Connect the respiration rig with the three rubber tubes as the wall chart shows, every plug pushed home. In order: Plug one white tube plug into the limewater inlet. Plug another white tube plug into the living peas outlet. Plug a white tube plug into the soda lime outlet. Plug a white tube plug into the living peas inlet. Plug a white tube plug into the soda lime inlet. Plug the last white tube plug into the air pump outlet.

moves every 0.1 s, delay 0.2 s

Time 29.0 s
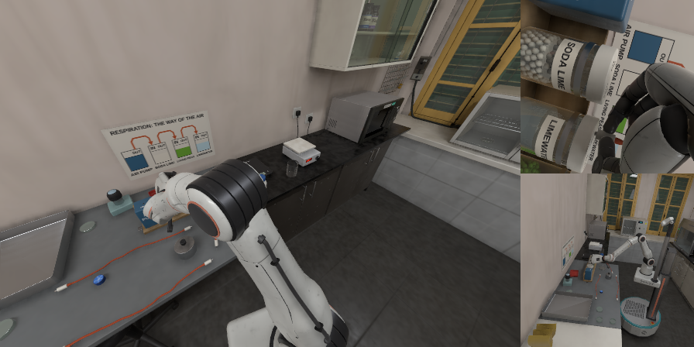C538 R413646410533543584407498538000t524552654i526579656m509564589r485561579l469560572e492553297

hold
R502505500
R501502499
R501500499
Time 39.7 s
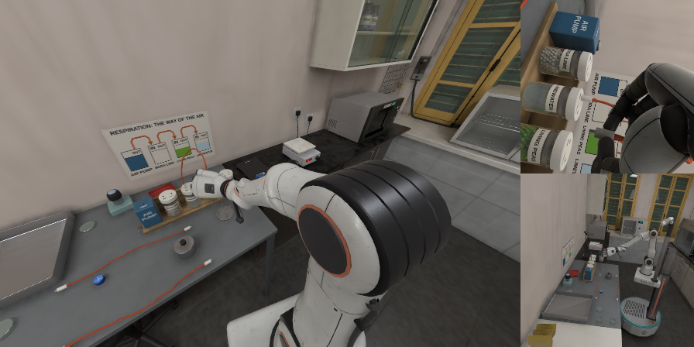C538 R446630402481545587402487486000t525551654i526579656m510564589r485561579l469560572e527538279

R491495540503507500500
R493497532502506500500
R495498524502504500500
R496499516502503500500
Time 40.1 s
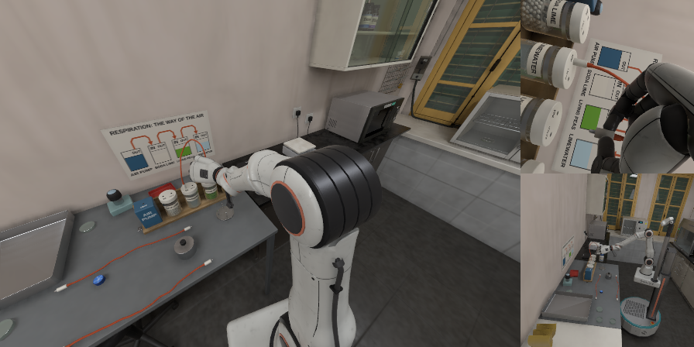C538 R442627420492542591401489496000t525551654i526579656m510564589r485561579l469560572e521541289

R499499508
hold
hold
hold
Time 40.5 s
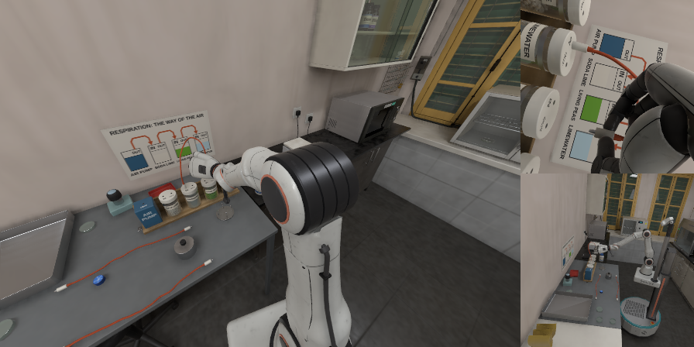C538 R441627424495541591401489499000t525551654i526579656m510564589r485561579l469560572e519542292

hold
R500506505
R499514510500500501500
R499520512500501501500
R499520510501501501500
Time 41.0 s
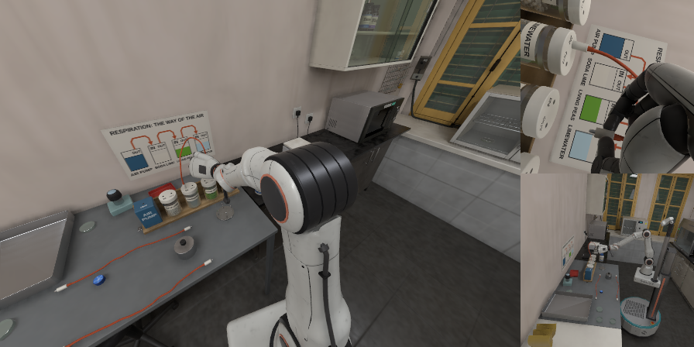C538 R441629426494540591401489499000t525551654i526579656m510564589r485561579l469560572e517543296

R500518507
R501515504
R501512501
R501509500
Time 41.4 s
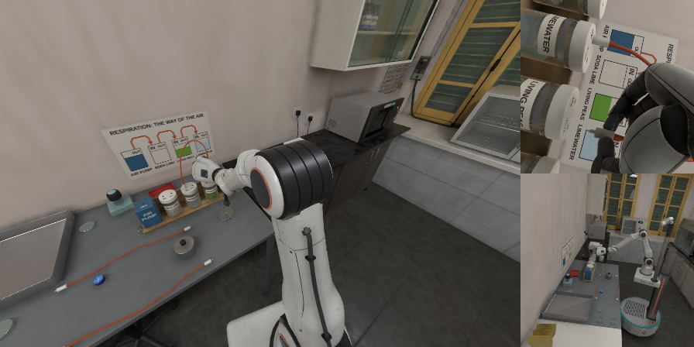C538 R440637430495540592401488500000t525551654i526579656m510564589r485561579l469560572e515546301

R501504499
hold
hold
R501501499
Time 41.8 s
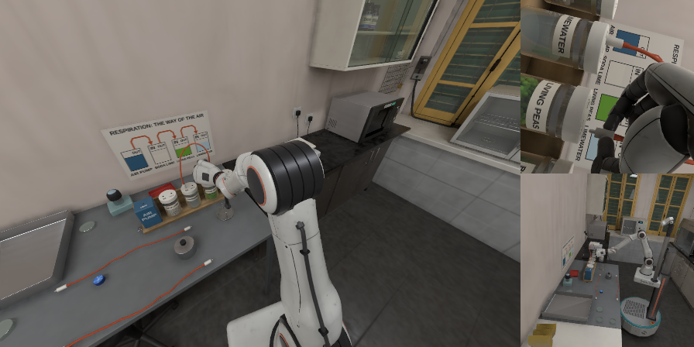C538 R440641430495540592401488500000t525551654i526579656m510564589r485561579l469560572e514547304

R501503499499500500500
R501503498
R501503499
R501504499
